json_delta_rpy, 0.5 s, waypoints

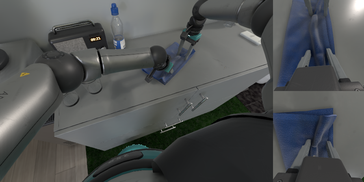R 468 -440 878, -1 -1 -100, -94 -34 1, 43. L 399 -304 881, 33 -55 -77, -86 -50 0, 43. Camera 75 -22 1299, 51 -18 -84, -33 -94 0

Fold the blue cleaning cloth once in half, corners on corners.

{"right": {"position": {"x": 2.6, "y": 1.0, "z": -1.8}, "rotation": {"roll": 0.2, "pitch": 0.3, "yaw": 0.0}, "grip": 0.69}, "left": {"position": {"x": 2.6, "y": 2.7, "z": -0.9}, "rotation": {"roll": -0.1, "pitch": 0.0, "yaw": 0.0}, "grip": 0.70}}
